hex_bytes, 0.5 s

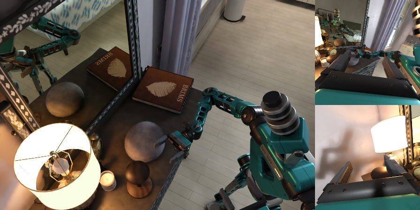R 35 1045 530, -74 -22 -64, -66 6 75, 94. L 273 885 318, -36 7 93, 93 -2 37, 94. Camera 1326, 0 80 60, 100 -1 0

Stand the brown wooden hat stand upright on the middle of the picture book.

23F86666D4B64A977B000800800800800800800000
